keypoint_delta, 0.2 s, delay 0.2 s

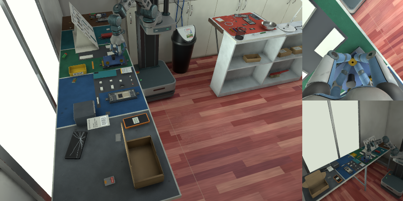R -253 882 1392, 0 100 0, 31 0 -95, 19, tips 0 -19 156, 19 0 157, 0 19 156, -19 0 156. Base. Camera 933, 0 71 70, 100 0 0

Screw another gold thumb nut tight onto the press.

R500499500526500482473500517t500522488i466500478m500469479r530500480 B500500500
